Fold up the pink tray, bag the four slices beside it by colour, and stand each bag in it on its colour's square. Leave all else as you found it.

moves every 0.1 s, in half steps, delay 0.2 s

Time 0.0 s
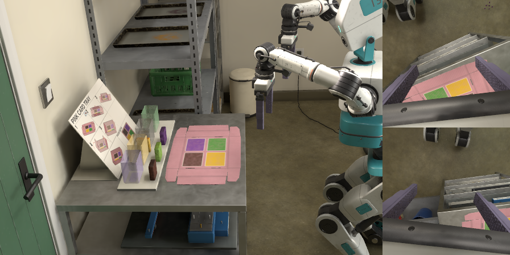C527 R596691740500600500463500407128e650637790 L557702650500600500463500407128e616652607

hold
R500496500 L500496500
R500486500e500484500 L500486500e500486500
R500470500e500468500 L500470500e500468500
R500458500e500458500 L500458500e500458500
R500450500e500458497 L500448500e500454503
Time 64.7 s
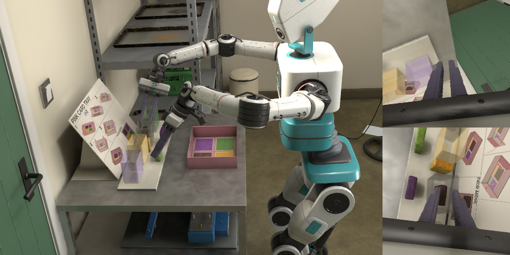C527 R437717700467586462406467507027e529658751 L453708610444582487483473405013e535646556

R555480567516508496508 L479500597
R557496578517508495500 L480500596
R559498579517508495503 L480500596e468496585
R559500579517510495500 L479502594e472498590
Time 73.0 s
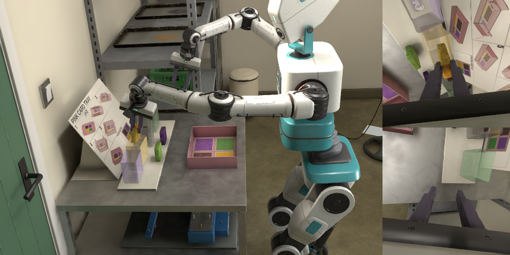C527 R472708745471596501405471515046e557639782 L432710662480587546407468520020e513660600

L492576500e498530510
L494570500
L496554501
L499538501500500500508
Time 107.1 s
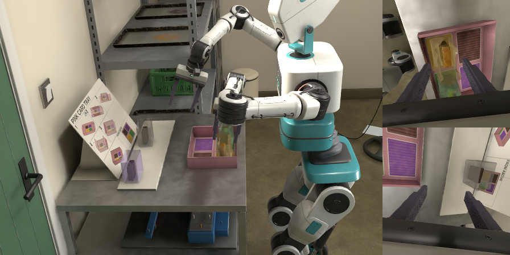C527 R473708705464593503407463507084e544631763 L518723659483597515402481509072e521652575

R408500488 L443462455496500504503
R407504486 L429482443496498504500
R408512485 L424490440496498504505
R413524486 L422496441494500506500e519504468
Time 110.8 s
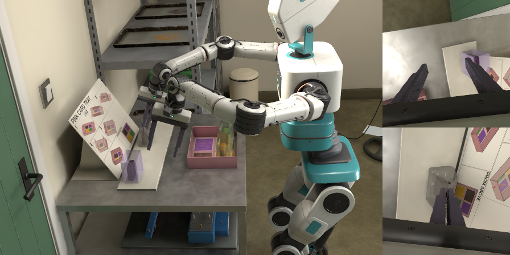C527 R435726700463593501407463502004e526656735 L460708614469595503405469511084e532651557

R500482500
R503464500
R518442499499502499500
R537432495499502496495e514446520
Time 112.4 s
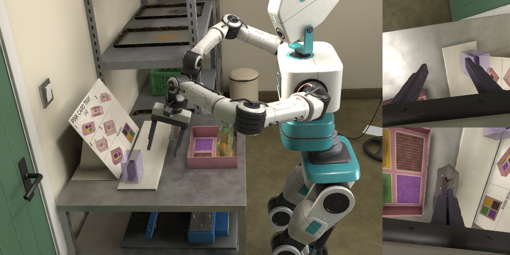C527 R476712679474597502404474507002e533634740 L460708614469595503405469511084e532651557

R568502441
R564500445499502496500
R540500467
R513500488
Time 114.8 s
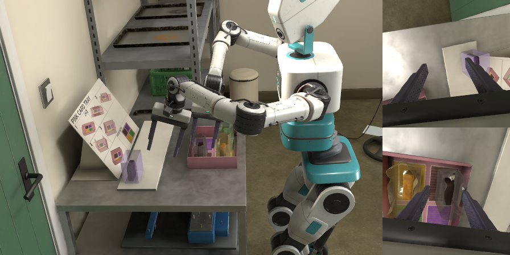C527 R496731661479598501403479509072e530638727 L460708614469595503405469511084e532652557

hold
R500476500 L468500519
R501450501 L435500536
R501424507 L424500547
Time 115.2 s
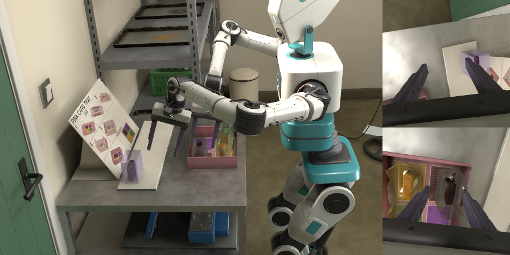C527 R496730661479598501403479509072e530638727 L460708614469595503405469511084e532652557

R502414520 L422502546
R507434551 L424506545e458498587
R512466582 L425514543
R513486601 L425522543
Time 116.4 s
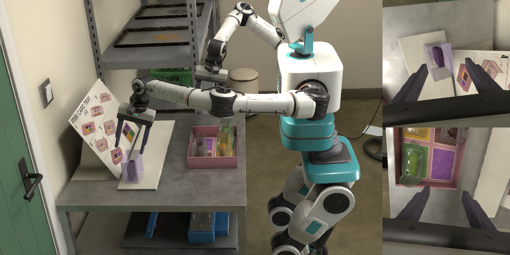C527 R502710709479598501403479509072e554631775 L428713632469595503405469511084e514655595

R514494602
R516496604
R513498598
R507498560
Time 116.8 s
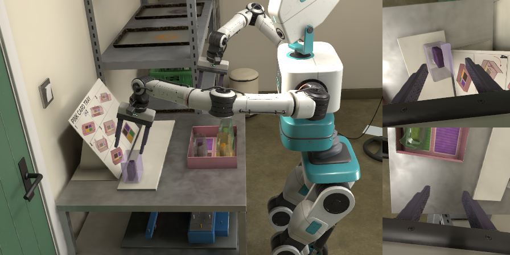C527 R505708729479598501403479509072e565636787 L427713632469595503405469511084e514655595

R502498520 L500500500
hold
hold
L501526501
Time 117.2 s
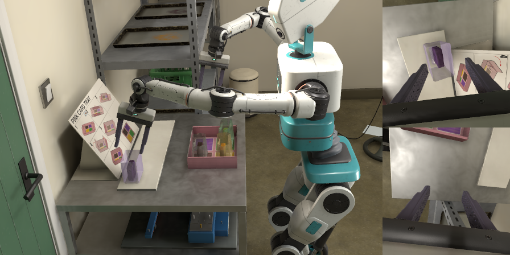C527 R507708743479598501403479509072e575642794 L427713632469595503405469510084e514655595

L500552500500502500500
L500560497
L501550499500500500460
L501532501500500500460
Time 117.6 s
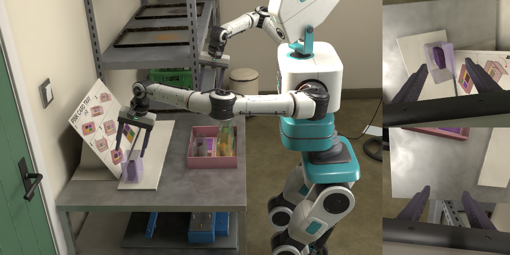C527 R507708743479598502403479509072e574641794 L427719632469595503406469511084e514658595

L499514501500500500460
hold
L500500500500500500460
L501500499500500500490
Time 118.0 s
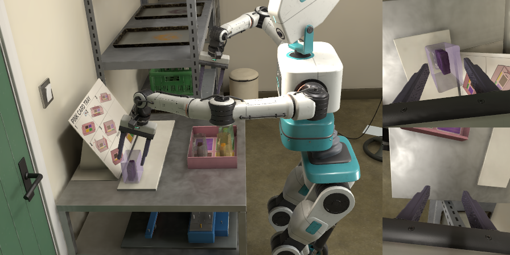C527 R507708742479598502403479509072e574641794 L427727632469595503406469511057e514662594

L500500500500500500490
L500500500500500500490
L500500500500500500490
L500500500500500500490
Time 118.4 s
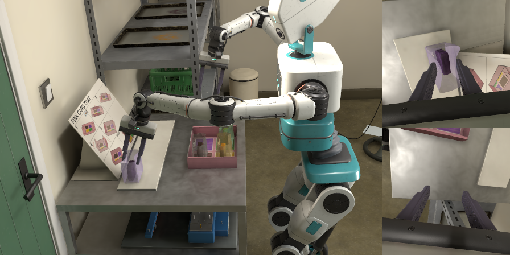C527 R507708742479598502403479509072e574641794 L427727632469595503406469511034e514662594

L500500500500500500490
L500500500500500500490
L500500500500500500490
L500500500500500500490
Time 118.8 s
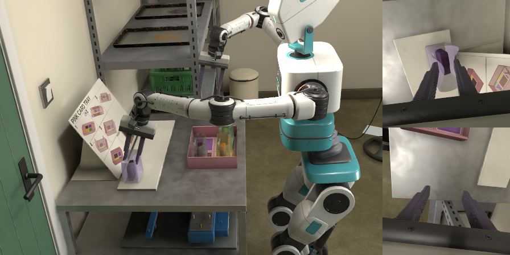C527 R507708742479598502403479509072e574641794 L427726632469595503406469511033e514662594

L500500500500500500490
L500500500500500500490
L500500500500500500490
L500500500500500500494
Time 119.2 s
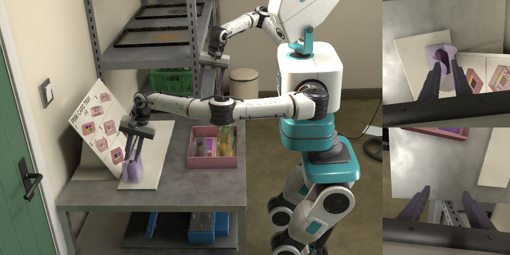C527 R507708742479598502403479509072e574641794 L427726632469595503406469511019e514662594

L500500500500500500494
L500500500500500500493
L500500500500500500493
L500500500500500500493
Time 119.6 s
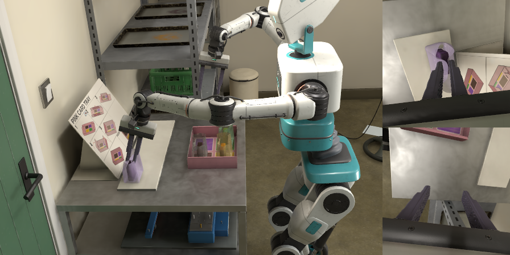C527 R507708742479598502403479509072e574641794 L427726632469595503406469511015e514662594

L500500500500500500495
hold
hold
hold
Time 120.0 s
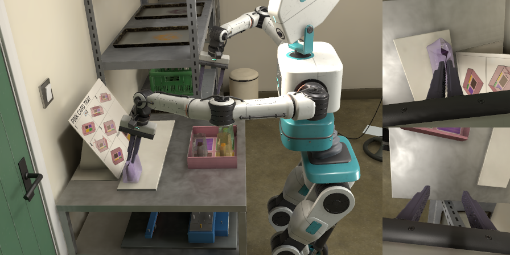C527 R507708742479598502403479509072e574641794 L427726632469595503406469511005e514662594

hold
hold
hold
hold
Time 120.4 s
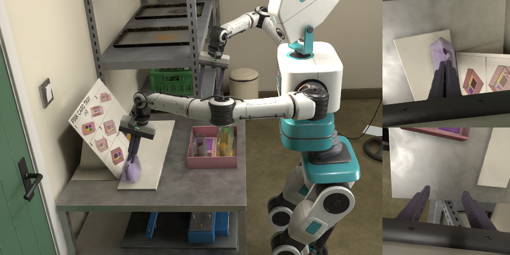C527 R507708742479598502403479509072e574641794 L427727632469595503405469511002e514662594

L501482501
L503462500
L517442498500500497500e505464490
L537434498500500494500
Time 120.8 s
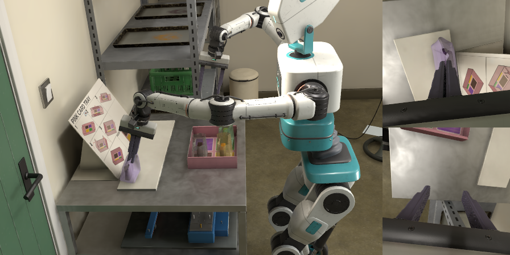C527 R507708742479598502403479509072e574641794 L428725632469595503406469511002e514662594

L561448495499498493500
L579470496499498493500
L583488512500500492500
L577496532500500492500
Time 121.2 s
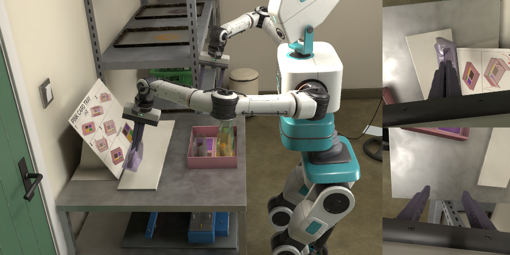C527 R507708742479598502403479509072e574641794 L437712632472596502405472510002e517653584

L559502557499500493500e498488513
L542502576499500493500e490486542
L536500584
L533500584500498497500
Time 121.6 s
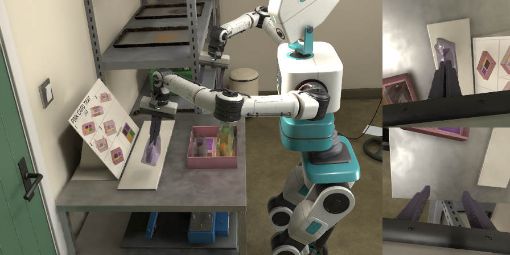C527 R507708742479598502403479509072e574641794 L451711638476597502404476511002e518652582

L530502584
L529502583500500497500
L529500583
L530500584500500497500e498492568
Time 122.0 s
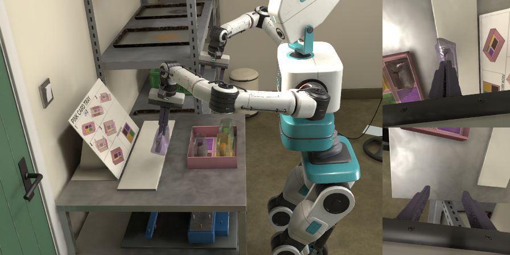C527 R507708742479598502403479509072e574641794 L458712657478598502403478510002e516650594

L532500583500500497500
L532498583
L532500583500500497500
L536500579
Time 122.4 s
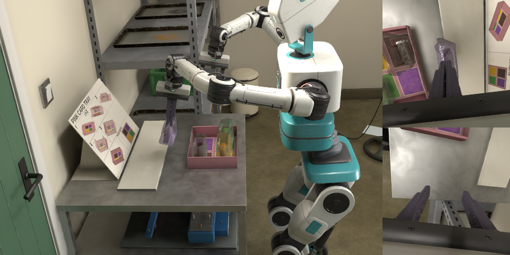C527 R507708742479598502403479509072e574641794 L466712677481598501402481510002e515650613

L553502562500500497500
L570502541502500496500e505490517
L583502518e500484492
L588502500502500496500e496488473
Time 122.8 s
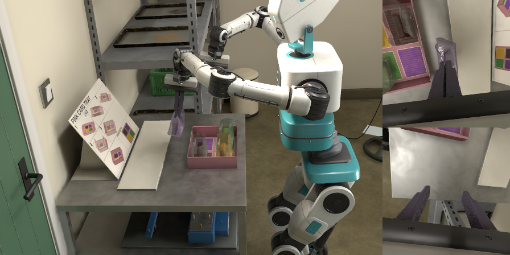C527 R507708743479598502403479509072e574641794 L476712693483599501402483510002e517649623

L589502493500500494500e496492473
L582502491e499492482
Re501494499 L551502493499498496500
R500500500 L517500498
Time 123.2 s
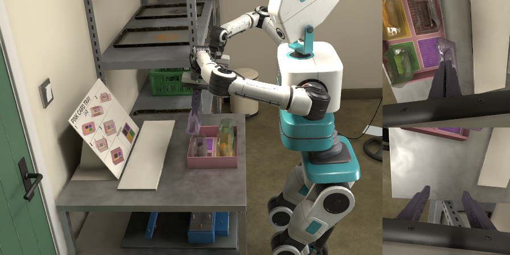C527 R507708742479598502403479509072e574641794 L492712693485599502402484510002e516647618

hold
L500502500
hold
hold
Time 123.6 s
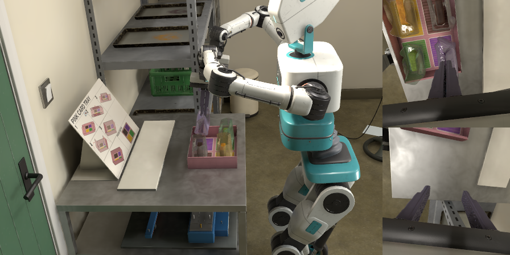C527 R507708742479598502403479509072e574641794 L499713692486599501401486509002e516647617

L499530499
L499560499
L499568501
L500560500
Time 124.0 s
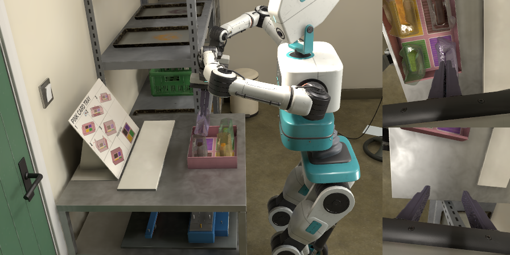C527 R507708742479598502403479509072e574641794 L499717692487599501401486509002e516650617

L500544500
L500530500500500500540
L500518500500500500540
L501512499500500500540
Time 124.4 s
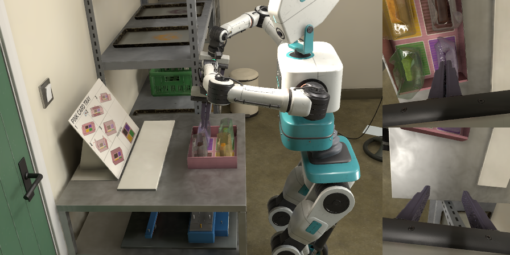C527 R507708742479598502403479509072e574641794 L499728692486599501401486509002e515655617

L501508499500500500540
L500502500500500500540
L500500500500500500530
hold
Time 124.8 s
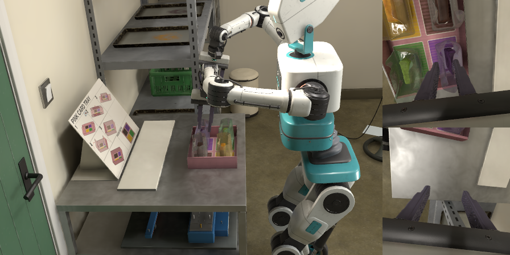C527 R507708742479598502403479509072e574641794 L499731692486599501401486509042e515656617

hold
hold
hold
L500476500
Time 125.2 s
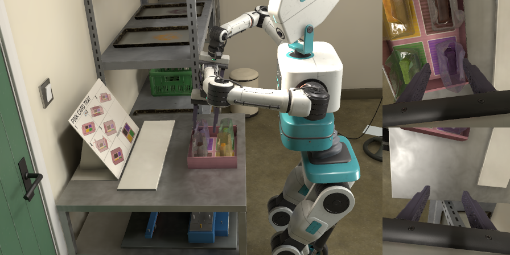C527 R507708742479598502403479509072e574641794 L499731692486599501401486509072e515656617

L500450500e504472499
L500428497e507458499
L503420494e509456495
L509424475e506460478
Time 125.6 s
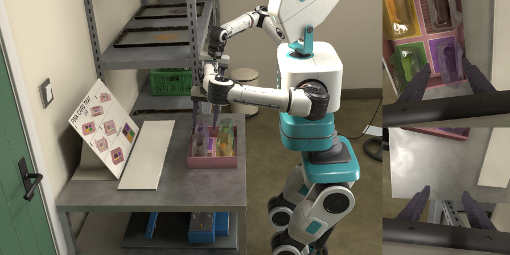C527 R507708742479598502403479509072e574641794 L499724692486599501401486509072e515651617

L517432457e505462456
L524442441
L527452433
L527456430
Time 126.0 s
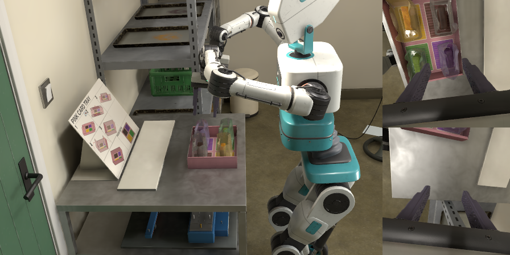C527 R507708742479598502403479509072e574641794 L501707686486599501401486509072e517643608

L526460434
L515474458
hold
hold
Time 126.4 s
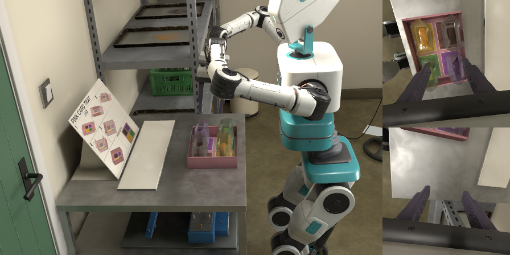C527 R507708742479598502403479509072e575641794 L507698671485599502401485509072e519639595

hold
hold
hold
hold
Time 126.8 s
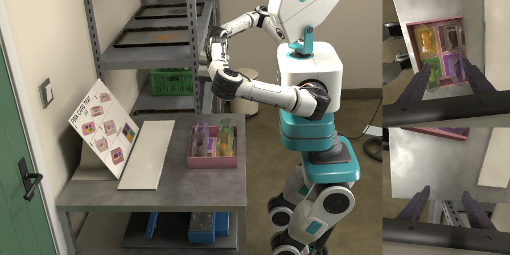C527 R507708742479598502403479509072e574641794 L507698671486599501401486509072e519639596

hold
hold
hold
hold
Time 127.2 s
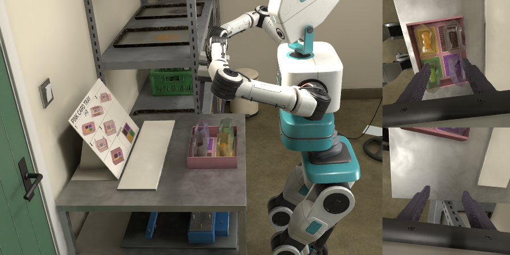C527 R507708742479598502403479509072e574641794 L507698671486599501401486509072e519639596

hold
hold
hold
hold
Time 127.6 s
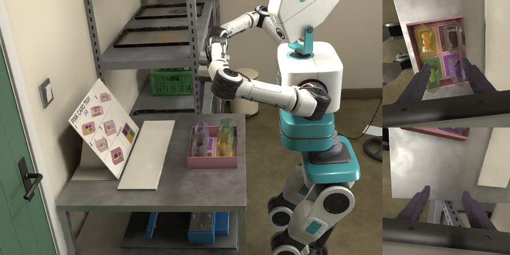C527 R507708742479598502403479509072e574641794 L507698671486599501401486509072e519639596

done
